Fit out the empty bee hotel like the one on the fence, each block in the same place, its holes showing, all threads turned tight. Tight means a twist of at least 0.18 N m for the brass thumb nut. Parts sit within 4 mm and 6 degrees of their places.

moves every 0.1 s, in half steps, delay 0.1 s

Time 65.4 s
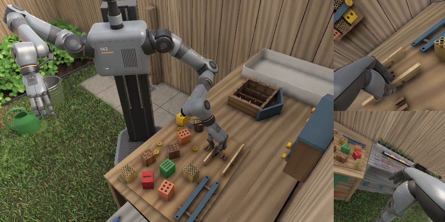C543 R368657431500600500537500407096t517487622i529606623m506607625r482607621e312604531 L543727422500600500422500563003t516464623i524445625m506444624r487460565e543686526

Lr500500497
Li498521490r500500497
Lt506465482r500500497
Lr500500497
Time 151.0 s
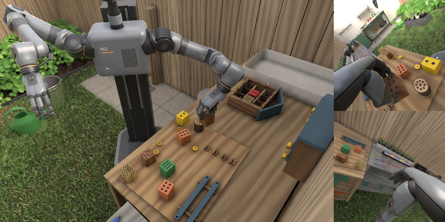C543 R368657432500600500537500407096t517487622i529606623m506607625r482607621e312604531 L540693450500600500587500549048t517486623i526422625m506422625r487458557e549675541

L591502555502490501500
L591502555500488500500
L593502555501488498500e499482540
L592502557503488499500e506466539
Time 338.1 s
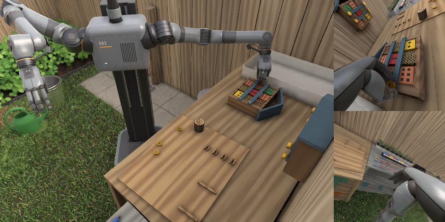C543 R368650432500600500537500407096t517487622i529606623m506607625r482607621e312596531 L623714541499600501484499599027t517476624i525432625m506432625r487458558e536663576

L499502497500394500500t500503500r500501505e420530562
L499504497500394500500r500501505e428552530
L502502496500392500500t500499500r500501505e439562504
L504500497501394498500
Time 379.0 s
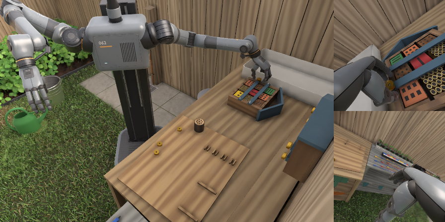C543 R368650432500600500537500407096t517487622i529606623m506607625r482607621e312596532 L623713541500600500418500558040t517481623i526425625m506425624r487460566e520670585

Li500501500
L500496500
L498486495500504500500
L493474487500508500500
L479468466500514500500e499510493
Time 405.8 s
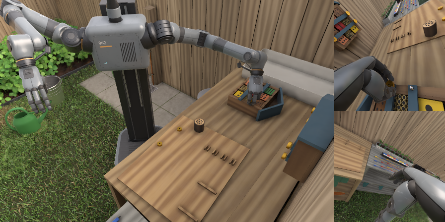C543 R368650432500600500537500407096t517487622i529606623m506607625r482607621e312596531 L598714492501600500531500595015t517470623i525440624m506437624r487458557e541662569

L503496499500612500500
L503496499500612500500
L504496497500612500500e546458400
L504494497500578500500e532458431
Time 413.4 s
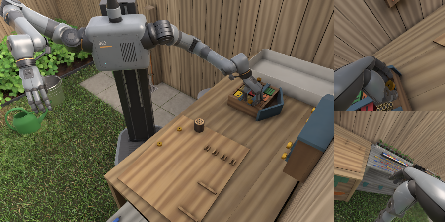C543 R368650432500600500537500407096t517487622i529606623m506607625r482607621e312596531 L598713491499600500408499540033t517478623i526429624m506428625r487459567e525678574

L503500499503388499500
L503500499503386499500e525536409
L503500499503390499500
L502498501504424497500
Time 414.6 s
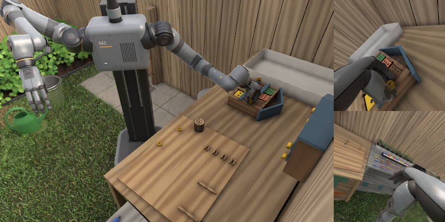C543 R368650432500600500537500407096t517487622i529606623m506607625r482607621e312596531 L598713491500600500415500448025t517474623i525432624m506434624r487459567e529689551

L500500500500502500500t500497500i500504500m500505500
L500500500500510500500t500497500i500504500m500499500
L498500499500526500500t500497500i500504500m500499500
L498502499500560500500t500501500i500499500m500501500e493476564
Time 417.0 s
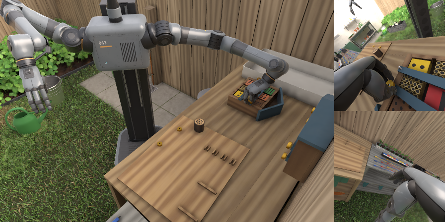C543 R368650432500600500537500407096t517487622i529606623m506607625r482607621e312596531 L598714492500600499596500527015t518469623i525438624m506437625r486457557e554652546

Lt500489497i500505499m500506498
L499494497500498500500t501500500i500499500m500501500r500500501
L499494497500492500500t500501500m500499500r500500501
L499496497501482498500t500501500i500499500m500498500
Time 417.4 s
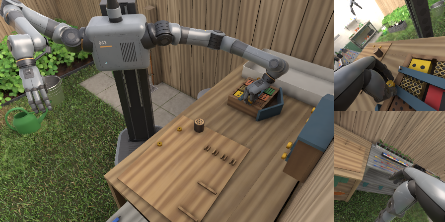C543 R368650432500600500537500407096t517487622i529606623m506607625r482607621e312596531 L598714491500600499596501529019t519472624i525437624m506436625r486457557e554652546

L498498499503458499500t499501500i500498500m500498500
L496502498502426501500t500502500i500497500m500497500
L496502498500408500500t499506499i501493500m500493499r500501504
L497502501500402500500t499506499m500494499r500502506e460510594
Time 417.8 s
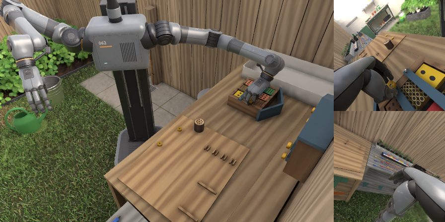C543 R368650432500600500537500407096t517487622i529606623m506607625r482607621e312596531 L598714491500600500571500570027t518476624i525433624m506432625r487458558e549655558

L497502501500400500500r500502507
L498502499500400500500t499501500i500498500m500499500r500501505
L497502496500402500500r500500503e446522569
L497502496500400500500t500498500r500500502e437552551
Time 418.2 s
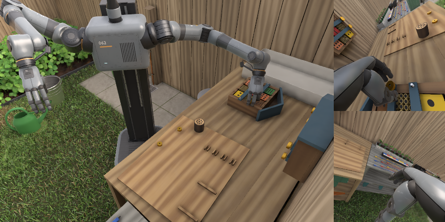C543 R368650432500600500537500407096t517487622i529606623m506607625r482607621e312596531 L598714491500600501505499600034t517479623i526429625m506428624r487460565e539657575

L502500496501400498500e442550537
L502500496501402498500
L500502496501404498500e461548505
L502502496501402498500
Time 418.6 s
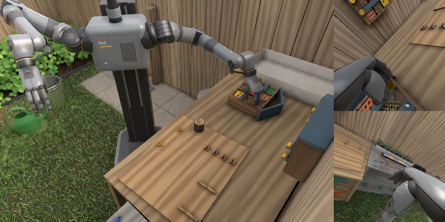C543 R368650432500600500537500407096t517487622i529606623m506607625r482607621e312596531 L598713491499600501437499578033t517478623i526429625m506428624r487460566e529667580

L502500496501400498500
L504500497501400498500
L503500499501400498500
L503500499503400499500e515546424
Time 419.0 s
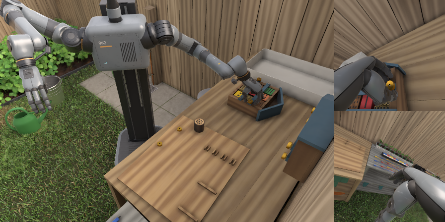C543 R368650432500600500537500407096t517487622i529606623m506607625r482607621e312596531 L599713491499600500403500524033t517478623i526428625m506428624r487460566e526677574

L503500499503400499500e527530419
L503500499503400499500
L500498500504426500500
L498500499504466500500
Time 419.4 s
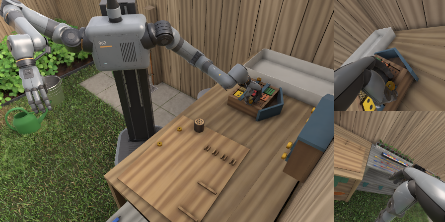C543 R368650431500600500537500407096t517487622i529606623m506607625r482607621e312596531 L599714491500600499413499450033t517478623i526428625m506428624r487460566e530687553

hold
hold
hold
hold
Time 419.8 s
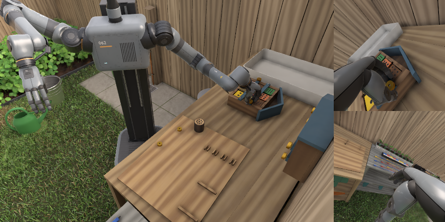C543 R368650432500600500537500407096t517487622i529606623m506607625r482607621e312596531 L599714491500600500415500447033t517478623i526428625m506428624r487460566e530687552

hold
hold
L502500501
hold
hold
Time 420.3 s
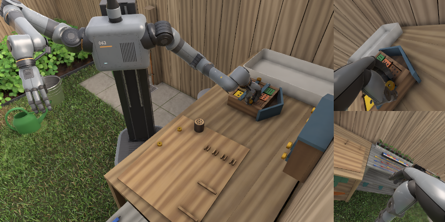C543 R368650432500600500537500407096t517487622i529606623m506607625r482607621e312596531 L599714491500600501415500447033t517478623i526428625m506428624r487460566e531687551

Lt500501500
L497500501t500497500i500505500m500505500
L495500502
Li500505500m500505500
L497500501500502500500t500497501i500505500m500505500
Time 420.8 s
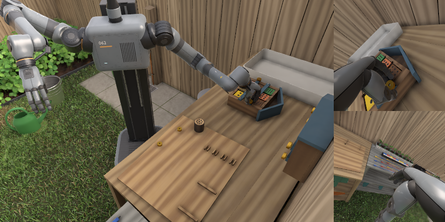C543 R368650432500600500537500407096t517487622i529606623m506607625r482607621e312596531 L598714491500600501415500447026t517475623i525433625m506433624r487460566e530687552

L500500500i500505500m500505500
L500500500500502500500t500497500i500505500m500501500
L500498500500510500500t500495500i500505500m500499500
L498500499500526500500t500495500i500500499
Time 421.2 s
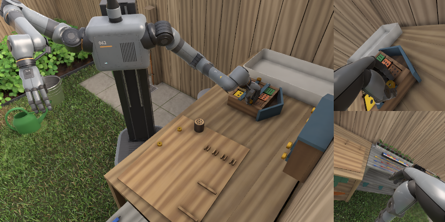C543 R368650432500600500537500407096t517487622i529606623m506607625r482607621e312596531 L598714491500600501413500451020t517472624i525438625m506435625r487460566e530687553

L496500498497560501500t500496499i500503499m500503499e493476564
L496502498497592501500t501488496i499508497m500508497r500500498
L497502501497608501500t502480492i499514496m500512495r500500497
L497500501497612501500t502477491i499514495m500513495e488440588
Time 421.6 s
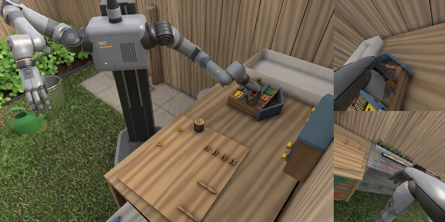C543 R368650432500600500537500407096t517487622i529606623m506607625r482607621e312596531 L598714491500600500400500498016t518470623i525438624m506436624r487460565e529682564

L496500500498612499500r500500497
L497500501498610499500r500500497
L497500501497606501500
L499502502497600501500r500500497
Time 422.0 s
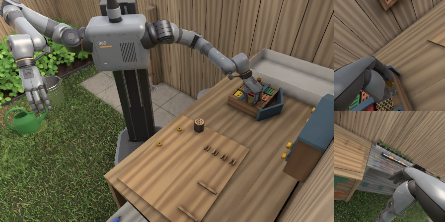C543 R368650432500600500537500407096t517487622i529606623m506607625r482607621e312596531 L598714491500600501437499578015t518469623i525440624m506437624r487460561e530664581

L499502502499598502500
L500500500499598502500
L502500501497602501500t501477492i499512496r500499498
L503498499497606501500
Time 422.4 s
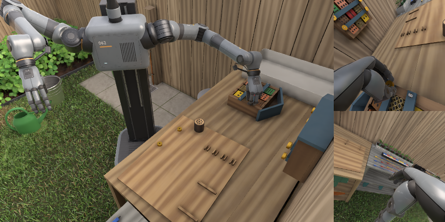C543 R368650432500600500537500407096t517487622i529606623m506607625r482607621e312596531 L598714491501600501506499600015t518470623i525440624m506437624r487459559e539657575

L503498499497610501500
L505498498497612501500r500499499
L505496498500612500500
L506496497500612500500
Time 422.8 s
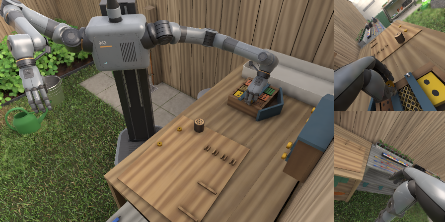C543 R368650432500600500537500407096t517487622i529606623m506607625r482607621e312596531 L598714492500600500577500564015t518470623i525440624m506437624r487458557e550656556

L506494497500590500500
L505494496500548500500
hold
hold
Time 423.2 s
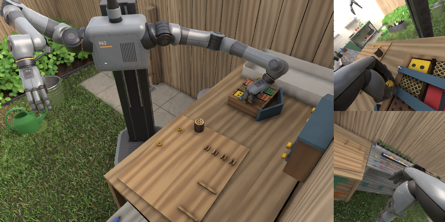C543 R368650432500600500537500407096t517487622i529606623m506607625r482607621e312596531 L598714492500600500596500527015t518469623i525439624m506437625r487458557e553654545

hold
Lt500487496i499507498m500507497
L500494496500496500500t500499500i500501500m500501500
L500494496500488500500t500501500i500499500m500499500
L500494496500474500500t500501500i500499500m500499500e496496520
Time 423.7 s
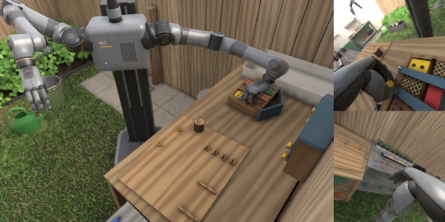C543 R368650432500600500537500407096t517487622i529606623m506607625r482607621e312596531 L598714492500600500596500528016t518470623i525439625m506436625r487458557e553654545

L498498495501440498500t500501499i500498499m500498499
L497502496503408499500t500501500i500498500m500497500
L496500498500392500500t499506500i501491500m500493500r500501503
L497500501500388500500t499506500r500501505e451512603
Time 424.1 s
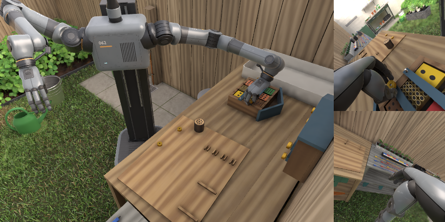C543 R368650432500600500537500407096t517487622i529606623m506607625r482607621e312596531 L598714491500600501569499572024t518475623i525435625m506433625r487458557e547657561

L497502501500388500500t499505500r500501505
L498504499500388500500t500501500i500499500m500499500r500501506e441514582
L499502497500392500500t500499500r500501505e432556552
L499500493498392499500t500498500e427590523
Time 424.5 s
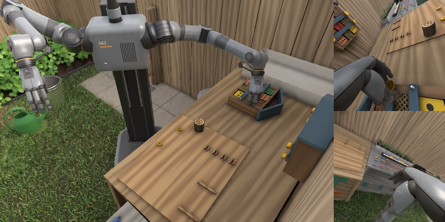C543 R368650432500600500537500407096t517487622i529606623m506607625r482607621e312596531 L598714491500600501494499600035t517480624i526428625m506428625r487460564e535661577

L501500494498390499500e436588502
L501500494501388498500
L502500496501388498500
L504500497501388498500
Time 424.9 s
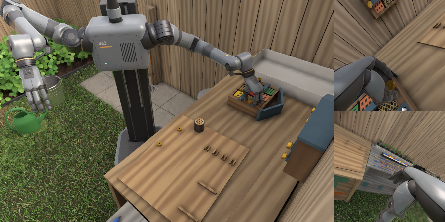C543 R368650432500600500537500407096t517487622i529606623m506607625r482607621e312596531 L598714491499600500423499564033t517478624i526429625m506428625r487460566e524678575

L504500497503388499500
L504500497503388499500
L503500499503386499500
L502500501504392500500
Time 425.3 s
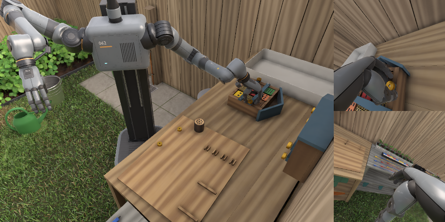C543 R368650432500600500537500407096t517487622i529606623m506607625r482607621e312596531 L599714491500600499401499486033t517478624i526429625m506428625r487460566e525690557

L500498500504430500500
hold
hold
hold
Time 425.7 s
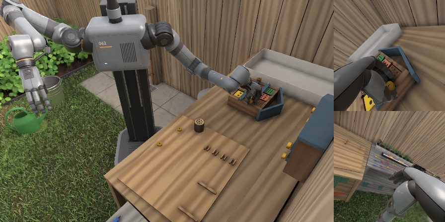C543 R368650431500600500537500407096t517487622i529606623m506607625r482607621e312596531 L599714491500600500415500448033t517478624i526429625m506428625r487460566e526692547

L498500499500500500500
hold
Lt500495500i499506500m500505500
L497502501
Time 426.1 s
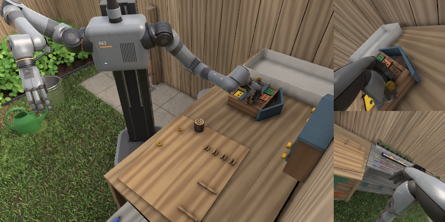C543 R368650431500600500537500407096t517487622i529606623m506607625r482607621e312596531 L599714491500600500415500448033t517478624i526429625m506428625r487460566e526692547

L496502503i499506500m500505500
Lt500496500i499506500m500505500
Lt500496500i499506500m500505500
L500500500500502500500t500496500i499506500m500501500
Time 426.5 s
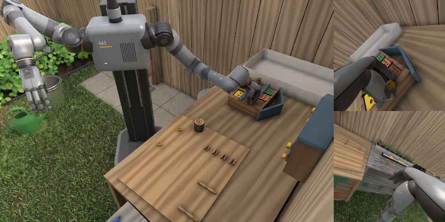C543 R368650432500600500537500407096t517487622i529606623m506607625r482607621e312596531 L598714491500600500415500448020t517472624i525437625m506434625r487460566e526692547

L498500499500506500500t500497499i500503499m500503499
L498500499500514500500t501487496i499507497m500507497r500499498
L498500499500538500500t502482494i499510496m500510496r500500497
L498500499500574500500r500500497e490476579
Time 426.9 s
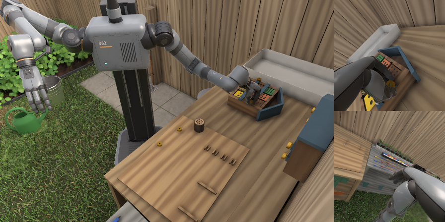C543 R368650432500600500537500407096t517487622i529606623m506607625r482607621e312596531 L598714491500600500411500455017t517470623i525439625m506436625r487459565e525692551

L496500500500600500500t501484495r500500497
L496500500497610501500t501483495r500500497
L496500498497598501500t501481494i499511496m500511496r500500497e494452580
L498500499498568499500t502478493i499512496m500512495r500500497
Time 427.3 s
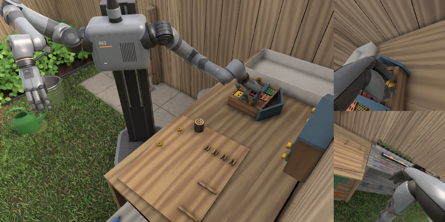C543 R368650432500600500537500407096t517487622i529606623m506607625r482607621e312596531 L598714491500600501401500516016t517470623i525439625m506436625r487460562e523685566

L498500499498546499500t502477492i499513496
L498500499497538501500t502479493i499511496m500511495r500499497
L498500499499536502500t501485495i499508497m500509496
L498500499500538500500t502483495i499509497
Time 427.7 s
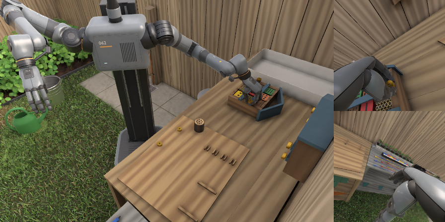C543 R368650432500600500537500407096t517487622i529606623m506607625r482607621e312596531 L598714491500600500418500558015t517470623i525440625m506436624r487459558e524677576

L498502499500550500500t502484495i499508497r500499499
L497502501500576500500t502483494
L497502501499598502500t502479493i499510497m500511496r500499499
L499502502499604502500t502477491i499512496m500512495r500499500
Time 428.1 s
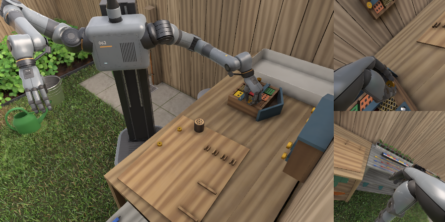C543 R368650432500600500537500407096t517487622i529606623m506607625r482607621e312596531 L598714491501600501453500588015t517470623i525440624m506436624r487458557e530667579

L500500500499608502500
L501500498497610501500
L501498498497612501500
L501498498498614499500
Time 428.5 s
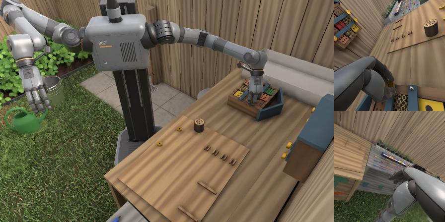C543 R368650432500600500537500407096t517487622i529606623m506607625r482607621e312596531 L598714491500600500530500595015t517470623i525440624m506437624r486457557e542662567

L503498499500614500500
L504496497500612500500
L504496497500596500500e539458412
L504496497500556500500
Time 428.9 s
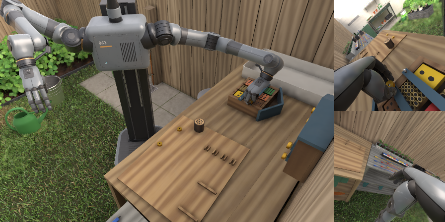C543 R368650432500600500537500407096t517487622i529606623m506607625r482607621e312596531 L598714492500600499586500551015t518470623i525440625m506437624r486457557e551658551

hold
hold
L500500500500500500500
hold
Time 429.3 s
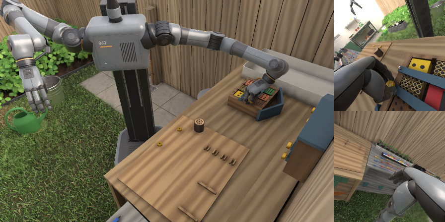C543 R368650432500600500537500407096t517487622i529606623m506607625r482607621e312596531 L598714491500600499596500528015t518470623i525440625m506437624r486457557e553654545

hold
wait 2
L500500500500500500500
hold
Lt500477492
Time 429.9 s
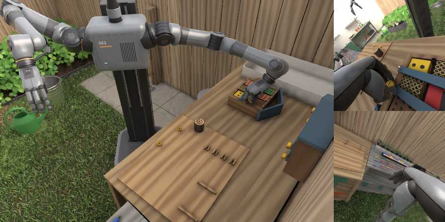C543 R368650432500600500537500407096t517487622i529606623m506607625r482607621e312596531 L598714492499600498596501528015t518470623i525440625m506437624r486457557e553654545

hold
Lt500486496i499508497m500507497
L499496497503498499500t501498500i500501500m500502500e502490501
L499494497503494499500t501501500i500499500m500499500e504482505
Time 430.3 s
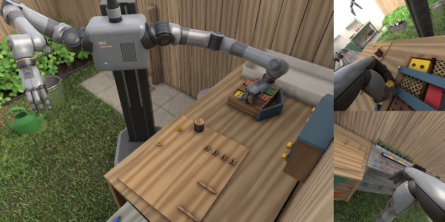C543 R368650432500600500537500407096t517487622i529606623m506607625r482607621e312596531 L598714492499600498596501528016t517470623i525439625m506436624r486457557e553653545

L499496497503486499500t501501500i500498500e503482511
L498498499503466499500t500501499m500499499
L496502498500430500500t500502500i500498500m500498500
L496504498500402500500t500506500i501490500m500493500r500501503
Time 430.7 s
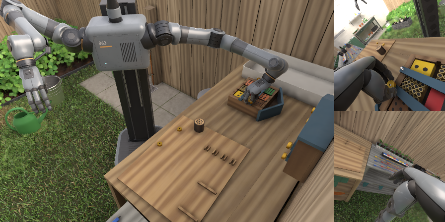C543 R368650431500600500537500407096t517487622i529606623m506607625r482607621e312596531 L598714491500600500589500546021t518473623i525437625m506435624r486457557e552652552

L497502501502390501500t499507500i501490499m500494500r500501505e453522602
L497500501500388500500t499506500i501494499r500501505
L496502498500388500500t499501500i500499500m500499500r500501505e441518591
L497502496500388500500t500498500r500501505e433542571
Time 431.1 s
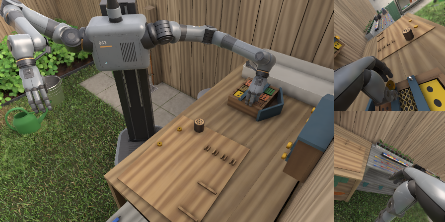C543 R368650432500600500537500407096t517487622i529606623m506607625r482607621e312596531 L598714491500600501528499596036t517480623i526428624m506428624r487458562e541655573

L500502496500392500500r500501504e426578542
L502500496501394498500e428590516
L502500496501392498500
L501500494501388498500e457572479
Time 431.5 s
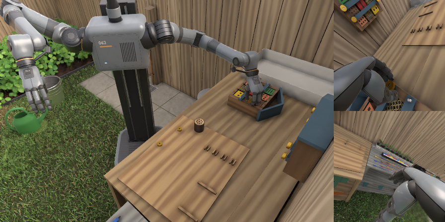C543 R368650432500600500537500407096t517487622i529606623m506607625r482607621e312596531 L599714491499600501450499587033t517478623i526428625m506428624r487460566e528671578

L503500495501386498500
L502500496501388498500
L503500499501388498500
L503500499503386499500
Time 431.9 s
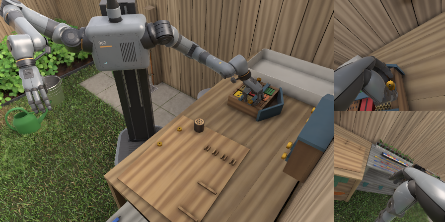C543 R368650432500600500537500407096t517487622i529606623m506607625r482607621e312596531 L599714491499600499402499522033t517478623i526428625m506428624r487460566e524685566

L503500499503386499500
L503498499503402499500
L499498497504444500500
L498500499504480500500
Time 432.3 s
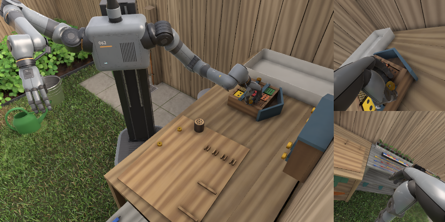C543 R368650431500600500537500407096t517487622i529606623m506607625r482607621e312596531 L599714490500600499413499450033t517478623i526428625m506428624r487460566e526692547

hold
hold
L498500499500500500500
Li500502500m500501500
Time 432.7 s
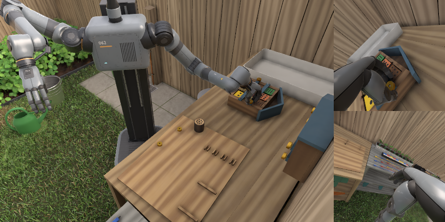C543 R368650432500600500537500407096t517487622i529606623m506607625r482607621e312596531 L599714491500600500415500447033t517478623i526428625m506428624r487460566e526692546

L497500501t500497501i499505500m500505500
L496500503i499506500e503496508
L496500503500502500500t500496500i499506500m500505500
Lt500495500i499506500m500505500
